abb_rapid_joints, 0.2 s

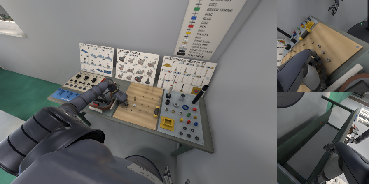R joints -50 12 -5 100 125 -31 135, 229 -164 702, 95 -2 -30, -5 98 -22, 96, tips 15 -12 123, 21 106 124, 4 106 125, -13 107 122, -28 104 102. L joints 8 50 -11 80 87 -81 -90, 424 387 785, 0 0 -100, -11 99 0, 13, tips 17 -27 106, 17 -67 108, 6 -43 74, -10 -40 66, -21 -40 60. Torso joints 740. Head 32 49. Camera 117 41 1448, 56 35 -75, 52 -85 0
T_ROB_R: MoveAbsJ [-50.0,11.9,-5.0,99.5,125.1,-31.2,134.7], vmax, fine, tool0;
T_ROB_R: g_MoveTo 96.0;
T_ROB_R: Set_thumb [15.0,-12.1,123.1];
T_ROB_R: Set_index [21.1,105.7,124.2];
T_ROB_R: Set_middle [4.0,106.3,125.3];
T_ROB_R: Set_ring [-12.5,106.7,121.6];
T_ROB_R: Set_little [-28.1,104.4,102.2];
T_ROB_L: MoveAbsJ [8.3,49.5,-11.0,80.1,87.4,-81.4,-89.5], vmax, fine, tool0;
T_ROB_L: g_MoveTo 13.1;
T_ROB_L: Set_thumb [17.3,-26.9,106.3];
T_ROB_L: Set_index [17.4,-66.9,107.9];
T_ROB_L: Set_middle [6.5,-43.1,73.8];
T_ROB_L: Set_ring [-10.0,-40.0,66.4];
T_ROB_L: Set_little [-21.4,-39.6,59.8];
Set_torso [739.5];
Set_head [31.6,48.7];

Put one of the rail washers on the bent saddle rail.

T_ROB_R: Set_thumb [14.9,-12.0,123.1];
T_ROB_R: Set_ring [-12.6,106.7,121.6];
T_ROB_L: MoveAbsJ [8.3,49.4,-11.1,80.0,87.3,-81.3,-89.7], vmax, fine, tool0;
T_ROB_L: g_MoveTo 12.3;
T_ROB_L: Set_thumb [17.2,-28.9,106.3];
T_ROB_L: Set_index [17.5,-64.7,107.8];
T_ROB_L: Set_middle [6.4,-43.1,73.7];
T_ROB_L: Set_ring [-9.3,-40.0,66.0];
T_ROB_L: Set_little [-21.2,-39.6,59.8];
